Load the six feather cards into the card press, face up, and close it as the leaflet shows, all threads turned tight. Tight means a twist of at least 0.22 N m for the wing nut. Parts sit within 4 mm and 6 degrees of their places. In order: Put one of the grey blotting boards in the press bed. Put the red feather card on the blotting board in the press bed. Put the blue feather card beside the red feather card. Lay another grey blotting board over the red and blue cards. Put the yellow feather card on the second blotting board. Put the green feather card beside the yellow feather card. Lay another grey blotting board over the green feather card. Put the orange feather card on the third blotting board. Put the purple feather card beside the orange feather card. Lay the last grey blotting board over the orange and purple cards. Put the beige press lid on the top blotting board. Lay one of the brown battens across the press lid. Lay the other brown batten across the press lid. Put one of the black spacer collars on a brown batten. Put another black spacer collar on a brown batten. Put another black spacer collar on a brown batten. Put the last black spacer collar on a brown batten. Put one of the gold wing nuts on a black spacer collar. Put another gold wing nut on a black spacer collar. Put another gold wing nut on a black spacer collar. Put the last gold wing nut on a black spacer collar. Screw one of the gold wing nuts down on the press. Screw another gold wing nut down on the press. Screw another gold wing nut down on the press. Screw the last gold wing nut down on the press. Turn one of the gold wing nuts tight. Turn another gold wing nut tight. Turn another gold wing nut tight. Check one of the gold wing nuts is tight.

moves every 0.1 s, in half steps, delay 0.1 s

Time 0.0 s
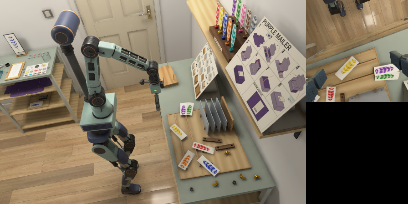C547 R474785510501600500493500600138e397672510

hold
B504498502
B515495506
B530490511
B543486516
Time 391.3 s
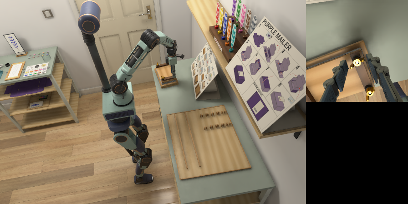C547 R501822619501600500525500403047e471698557

hold
R500500502500498500500
hold
R500500500500500500480
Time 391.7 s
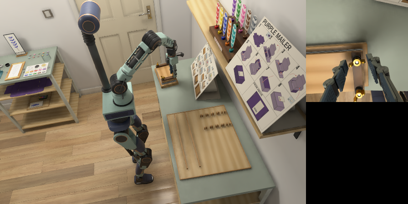C547 R501822619501600500544500410047e473699555

hold
hold
hold
R500500500500508500500
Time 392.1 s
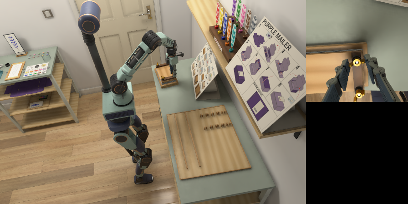C547 R501822619501600500544500410037e473699555

R500500502500548500500
R500500502500590500500
R500500502502608500500
R500500502502610500500
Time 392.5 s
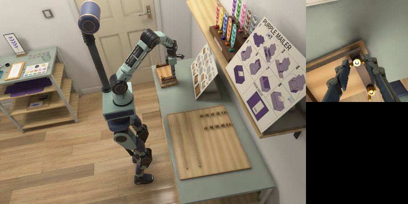C547 R501822619501600500500500400036e470698557

R498500502500612500500
R498500502500610500500
R497500504500610500500e467490532
R497500504500612500500
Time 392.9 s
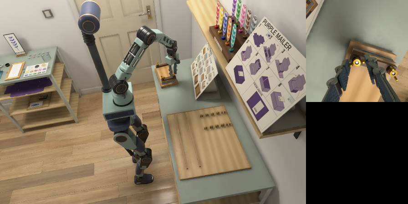C547 R501822619500600500425500433036e465695563

R497500504500612500500
R497500504500610500500
R497502504500610500500
R497502504500612500500
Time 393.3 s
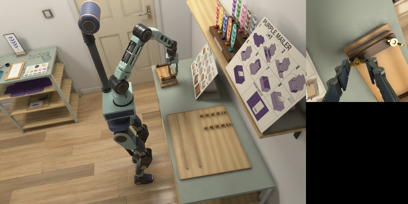C547 R501822619500600500401500513036e459693569

R497502504500610500500
R499502506500610500500
R499502506500612500500
R499502506500610500500
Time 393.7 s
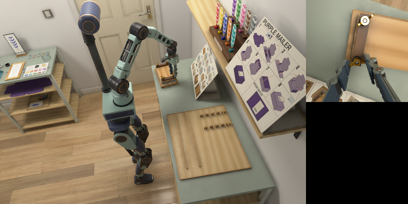C547 R501822619500600500443500582036e453693575

R499502506500612500500
R499502504500614500500
R499502504500614498500
R499502504498610498500
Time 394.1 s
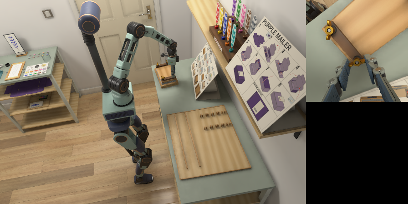C547 R501822619500600500525500597036e448694580

R499502504500612500500
R499502504500606500500
R501500504500564500500
hold
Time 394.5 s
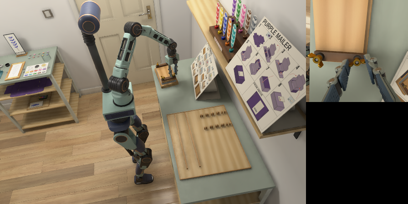C547 R501822619501600500586500552036e443695586

hold
hold
R501500504500548500500
R499502504500590500500
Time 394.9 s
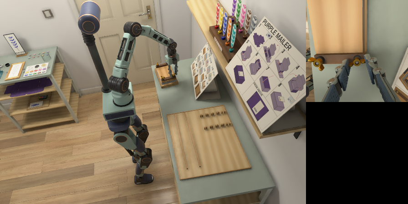C547 R501822619501600500590500544036e442696586

R501500504500566500500
hold
R501500504500504498500
hold
